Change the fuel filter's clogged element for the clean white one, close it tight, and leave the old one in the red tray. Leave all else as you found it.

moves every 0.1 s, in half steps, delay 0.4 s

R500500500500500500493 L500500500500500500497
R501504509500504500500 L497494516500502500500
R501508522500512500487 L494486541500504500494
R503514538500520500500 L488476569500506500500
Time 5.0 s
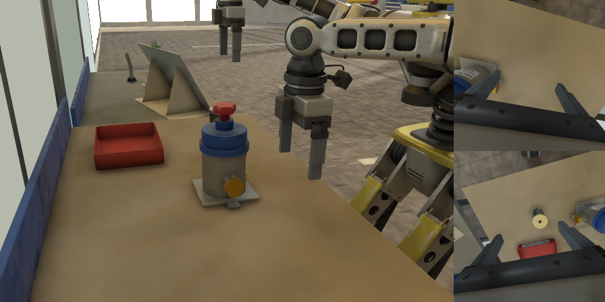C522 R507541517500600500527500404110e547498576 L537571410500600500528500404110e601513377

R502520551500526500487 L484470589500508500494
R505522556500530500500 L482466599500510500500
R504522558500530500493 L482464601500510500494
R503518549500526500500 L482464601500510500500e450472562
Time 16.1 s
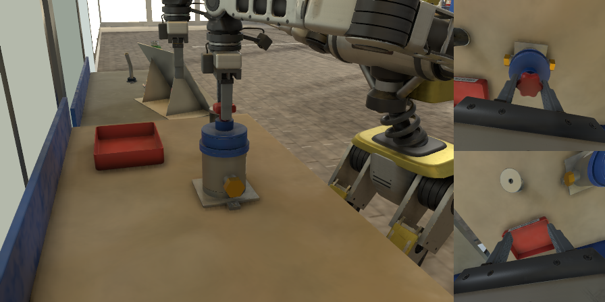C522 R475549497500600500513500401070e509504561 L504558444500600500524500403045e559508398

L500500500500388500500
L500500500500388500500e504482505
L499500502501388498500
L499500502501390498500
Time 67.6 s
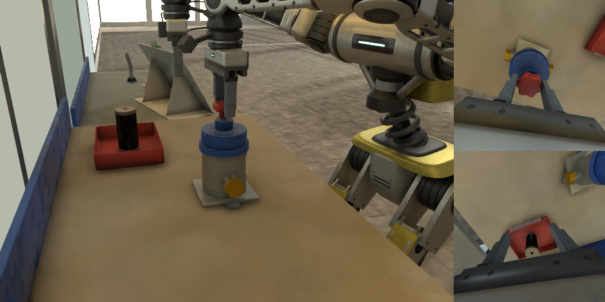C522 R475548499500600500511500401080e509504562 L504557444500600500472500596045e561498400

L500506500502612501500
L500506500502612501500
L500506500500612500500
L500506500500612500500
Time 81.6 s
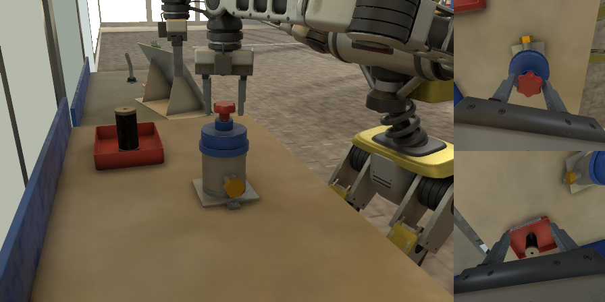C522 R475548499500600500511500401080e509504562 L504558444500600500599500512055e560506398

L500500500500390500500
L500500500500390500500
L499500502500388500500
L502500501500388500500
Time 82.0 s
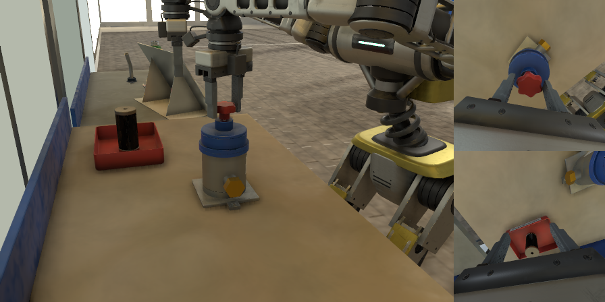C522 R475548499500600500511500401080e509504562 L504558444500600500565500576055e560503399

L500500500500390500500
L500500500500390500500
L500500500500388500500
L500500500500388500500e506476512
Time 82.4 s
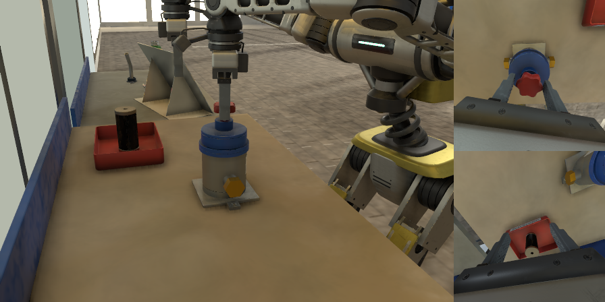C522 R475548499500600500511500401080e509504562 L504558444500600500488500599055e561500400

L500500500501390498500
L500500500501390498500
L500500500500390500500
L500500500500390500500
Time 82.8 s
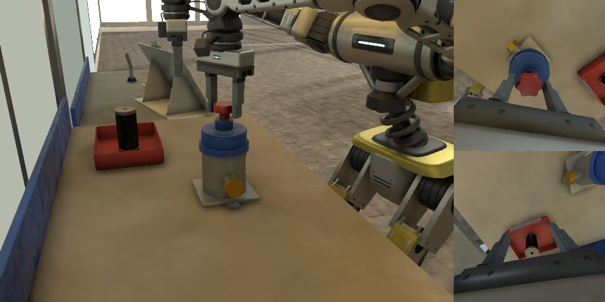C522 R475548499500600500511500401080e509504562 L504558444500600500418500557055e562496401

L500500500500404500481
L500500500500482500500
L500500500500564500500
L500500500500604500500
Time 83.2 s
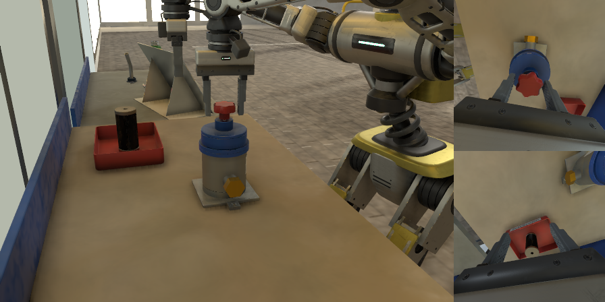C522 R475548499500600500511500401080e509504562 L504558444500600500403500478055e563491404

L500500500500612500500
L500500500500612500500
L500500500500610500500
L500500500500610500500
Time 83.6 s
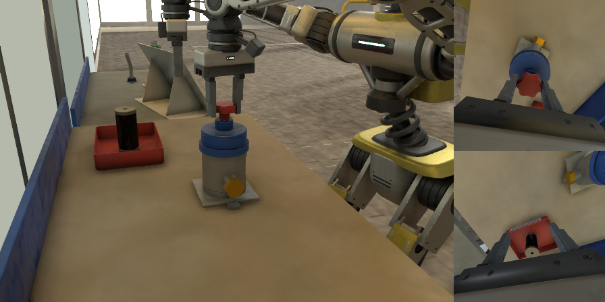C522 R475548499500600500511500401080e509504562 L504558444500600500404500472045e563492404

L500500500500612500500e497512493
L500500500500612500500
L500498500500610500500
L500498500500610500500
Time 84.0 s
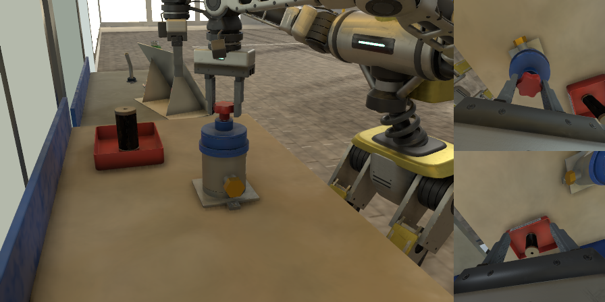C522 R475548499500600500511500401080e509504562 L504558444500600500415500553045e561497401

L500498500502612501500
L500498500502612501500
L500498500502610501500
L500498500502610501500
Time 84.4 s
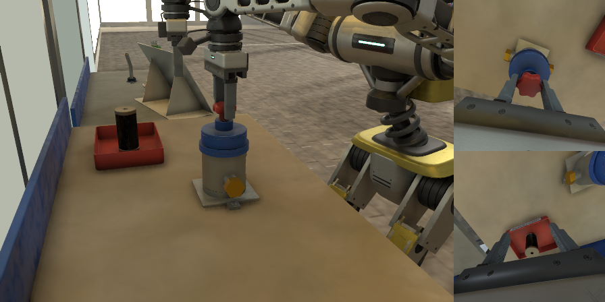C522 R475548499500600500511500401080e509504562 L504558444500600500482500598045e561500400

L500498500502612501500
L500498500502612501500
L500498500502610501500
L500498500502610501500
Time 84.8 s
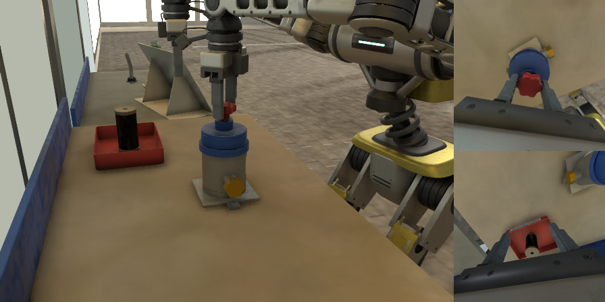C522 R475548499500600500511500401080e509504562 L504558444500600500561500579045e560504398

L500498500502612501500
L500498500502612501500e499504497
L500498500502612501500
L500498500500612500500
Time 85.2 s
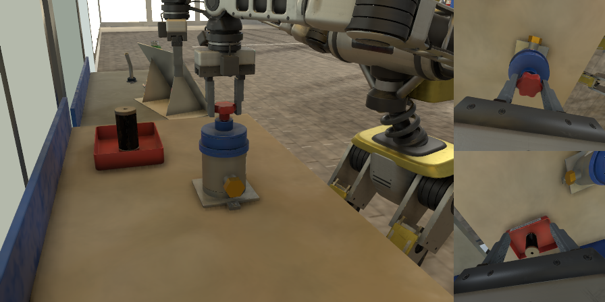C522 R475548499500600500511500401080e509504562 L504558444500600500598500518045e559506398

L500498500500610500500
L500498500500610500500
L500498500500596500510
L500498500500520500500
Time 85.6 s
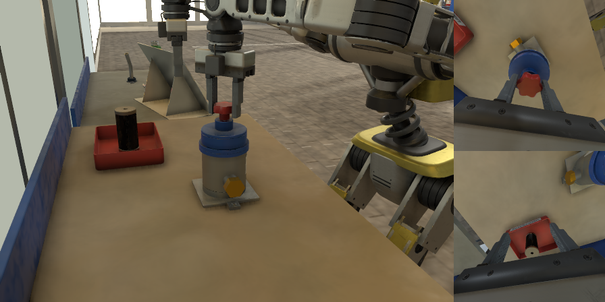C522 R475548499500600500511500401080e509504562 L504558444500600500572500431045e559509397

L500500500500436500500
L500502500500396500500
L502502501501388498500
L502500501501388498500
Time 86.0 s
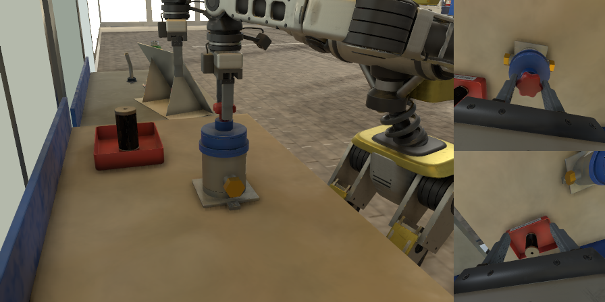C522 R475548499500600500511500401080e509504562 L504558444500600500512500401055e558510397

L500500500500390500500e503484502
L500500500500390500500
L500500500500388500500
L500500500500388500500
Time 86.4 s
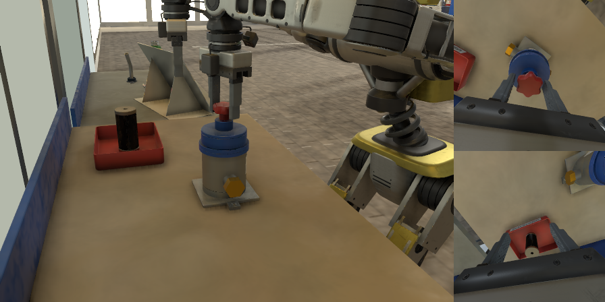C522 R475548499500600500511500401080e509504562 L504558444500600500576500435055e559509397

L500500500500390500500
L500500500500390500500
L500500500500390500500
L500500500500388500500e504482505
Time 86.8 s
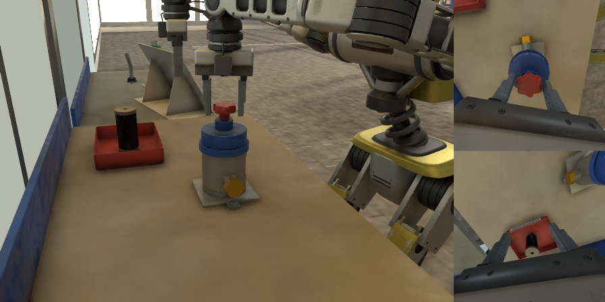C522 R475548499500600500511500401080e509504562 L504558444500600500600500502055e559506398

L500500500500388500500
L500500500500390500500
L500500500500390500500
L500500500500390500500
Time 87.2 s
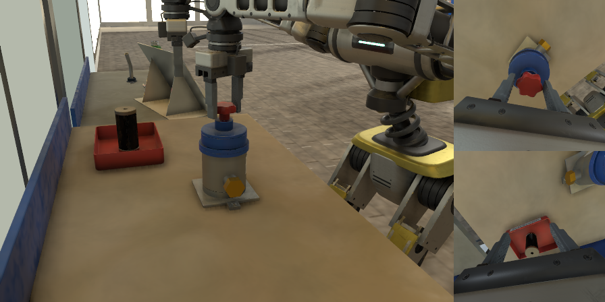C522 R475548499500600500511500401080e509504562 L504558444500600500566500576055e560504398

L500500500500390500500
L499498502500388500500e505478511
L500500500500388500500
L500500500500390500500
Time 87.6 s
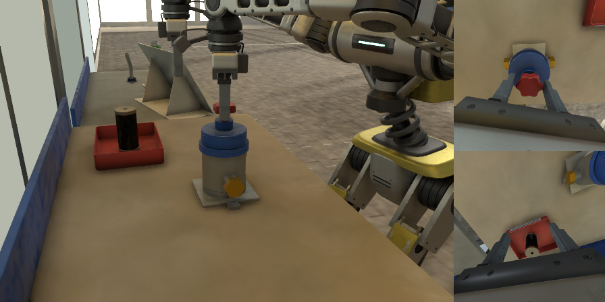C522 R475548499500600500511500401080e509504562 L504558444500600500488500599055e561500399

L501500498500390500500
L500500500500388500500
L502500501501388498500
L500500500500390500500
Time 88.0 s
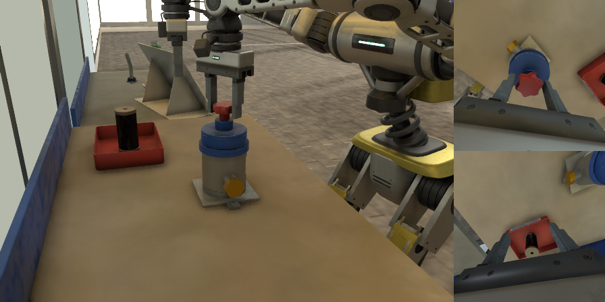C522 R475548499500600500511500401080e509504562 L504558444500600500412500548055e562495402

L500500500500398500500e507476517
L500500500500436500500
L500500500500476500500
L500500500
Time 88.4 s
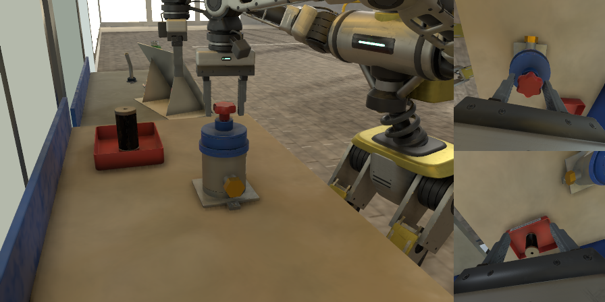C522 R475548499500600500511500401080e509504562 L504558444500600500403500477055e563492403

hold
L500500500500510500460
L500500500500546500460
L500500500500584500490
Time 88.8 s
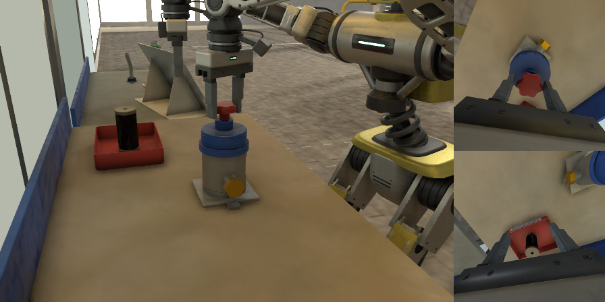C522 R475548499500600500511500401080e509504562 L504558444500600500425500433055e564489406

L500500500500602500490
L500500500500606500490
L500500500500608500500
L500500500500608500500
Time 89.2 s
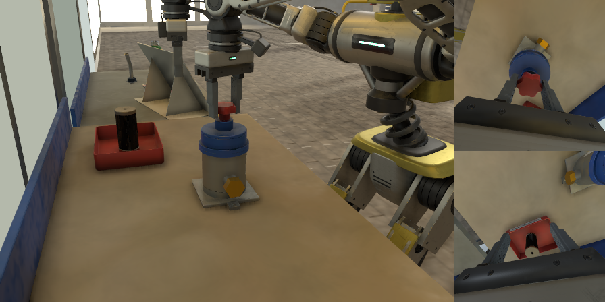C522 R475548499500600500511500401080e509504562 L504558444500600500417500445045e563490405

L500500500500606500500
L500500500500606500500
L500500500500606500500
L500500500500606500500
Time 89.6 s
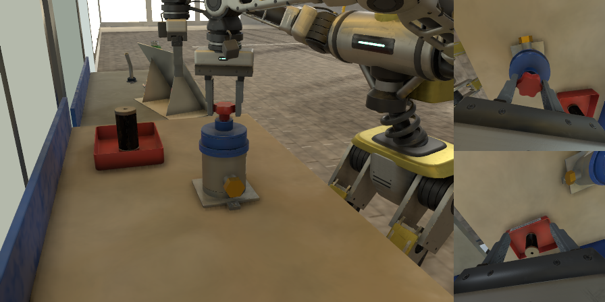C522 R475548499500600500511500401080e509504562 L504558444500600500402500520045e562494402

L500500500500606500500
L500500500500606500500
L500500500500606500500
L500500500500608500500e499506497
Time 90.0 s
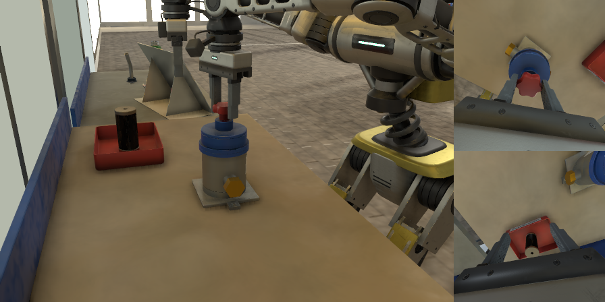C522 R475548499500600500511500401080e509504562 L504558444500600500446500584045e561499400

L500500500500608500500
L500500500500606500500
L500500500502606501500
L500500500502606501500
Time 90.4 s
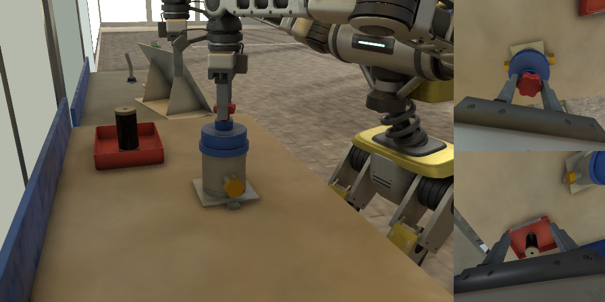C522 R475548499500600500511500401080e509504562 L504558444500600500533500594045e560503399

L500500500502606501500
L500500500502606501500
L500500500502608501500
L500500500502608501500
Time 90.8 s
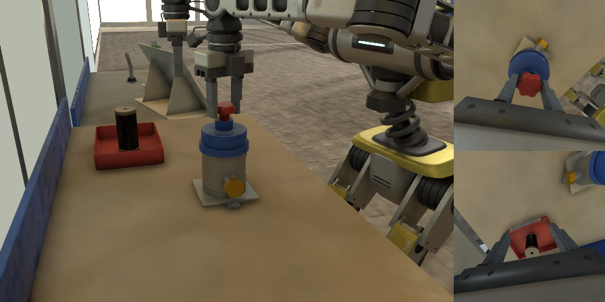C522 R475548499500600500511500401080e509504562 L504558444500600500591500542045e559505398

L500500500502606501500
L500500500502606501500
L500500500502610501500
L500500500500478500500
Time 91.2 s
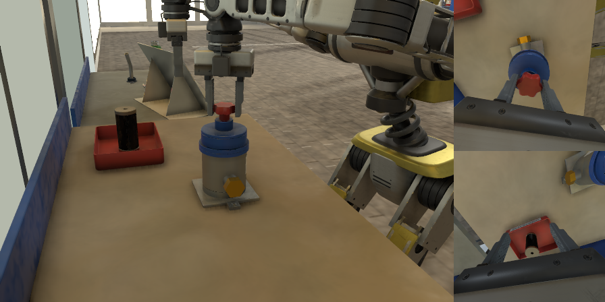C522 R475548499500600500511500401080e509504562 L504559444500600500596500473045e559508398

hold
L502500501498458499490
L502500501500492500490
L502500501500496500490
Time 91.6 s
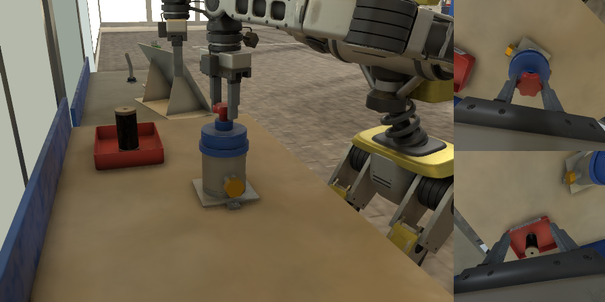C522 R475548499500600500511500401080e509504562 L504559444500600500549500413045e559510397

L502500501498500499500
L502500501498514499500
L502500501498530499500
L502500501498540499500
L502500501498540499500
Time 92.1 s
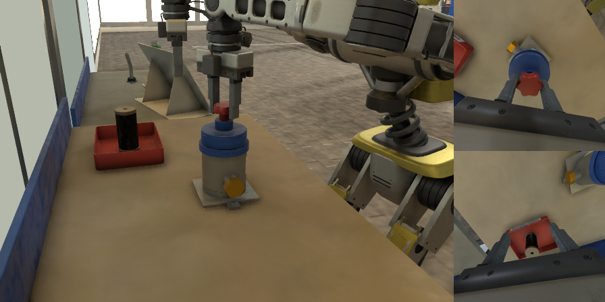C522 R475548499500600500511500401080e509504562 L504559444500600500572500431044e559510397

L502500501500526500500
L502500501500514500500
hold
hold
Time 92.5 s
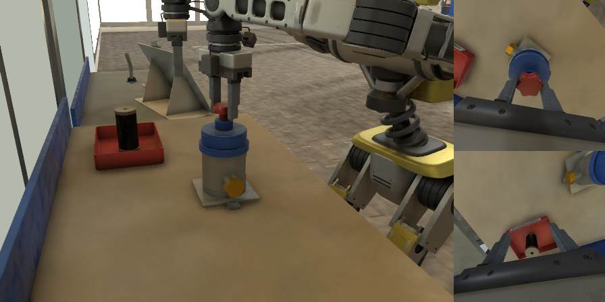C522 R475548499500600500511500401080e509504562 L504559444500600500558500418044e558510397

L502500501500500500531
L502496501500496500500
L500476500500496500500
L499454497500498500500
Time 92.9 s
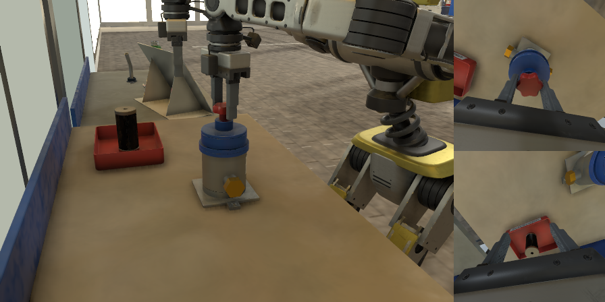C522 R475548499500600500511500401080e509504562 L504559444500600500553500415044e558510397

L505444489500496500500
L512446479500490500507
L525452454500482500500
L535460432500476500505
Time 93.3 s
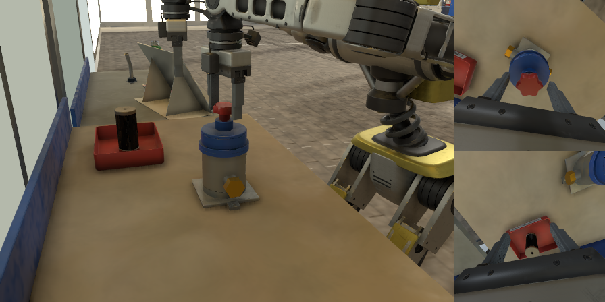C522 R475548499500600500511500401080e509504562 L504555444500600500555500417075e559508398

L542470422500474500500
L542476422498474499503
L535484436498478499500
L524490456500486500500e532492468
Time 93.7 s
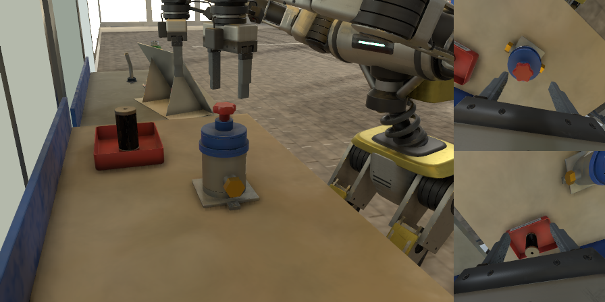C522 R475548499500600500511500401080e509504562 L507545439500600500561500421082e562504394

L513496478501494498500
hold
hold
hold
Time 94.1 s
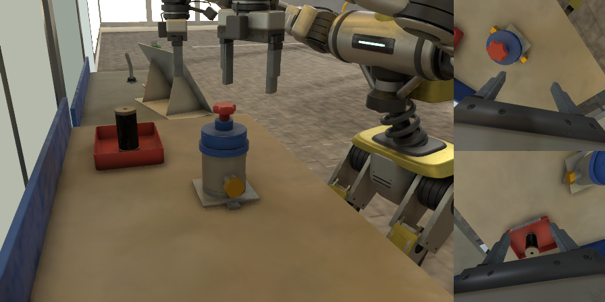C522 R475548499500600500511500401080e509504562 L515539423500600500575500434090e572502382

hold
hold
hold
hold
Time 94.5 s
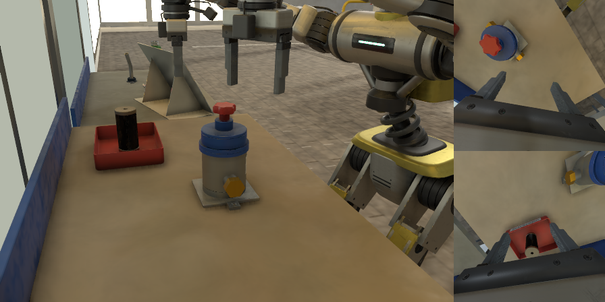C522 R475548499500600500511500401080e509504562 L517539420501600500577500436090e574501380

hold
hold
hold
hold
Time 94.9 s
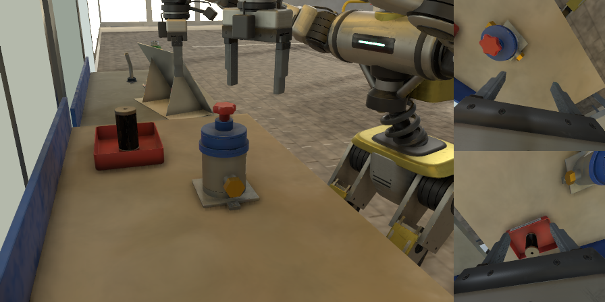C522 R475548499500600500511500401080e509504562 L517539420501600500577500436090e574501380

hold
hold
hold
hold
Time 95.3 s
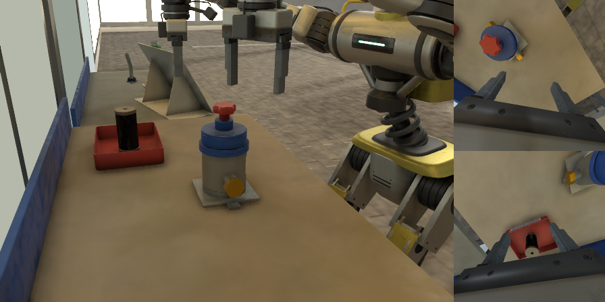C522 R475548499500600500511500401080e509504562 L517539420501600500577500436090e574501380

done
